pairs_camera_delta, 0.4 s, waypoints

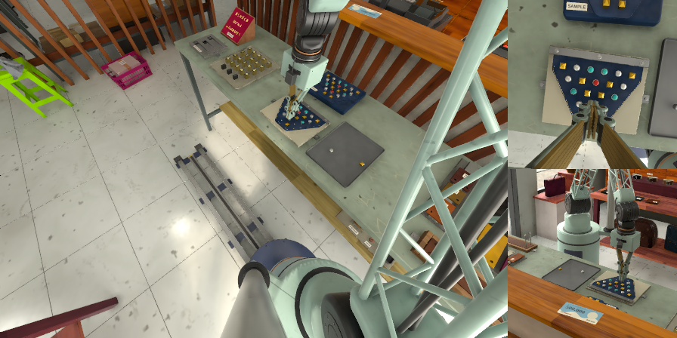R 159 -241 731, 0 45 89, 62 70 -35, 0. Camera 1457, 0 -45 -89

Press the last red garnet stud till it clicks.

position x=+0 y=+5 z=+9 rotation rx=+0.1 ry=+0.0 rz=+0.0 grip=+1
